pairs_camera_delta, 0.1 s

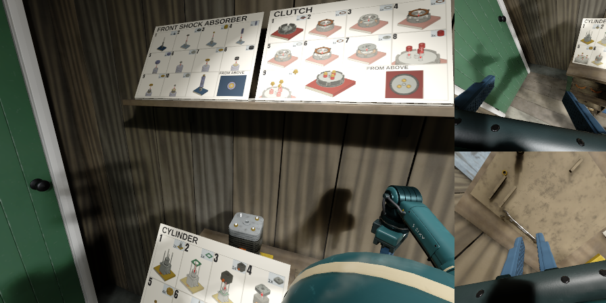R 462 321 595, 0 96 29, -82 16 -54, 20. L -468 199 13, -20 26 94, 91 41 7, 110. Base. Head -50 17. Camera 693, 0 -96 -29

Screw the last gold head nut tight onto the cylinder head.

R: position x=+0 y=+0 z=+0 rotation rx=+0.0 ry=+0.0 rz=-0.2 | L: position x=+0 y=+0 z=-1 rotation rx=+0.1 ry=+0.0 rz=+0.0 | base forward=+0 left=+0 turn_left=-4.1
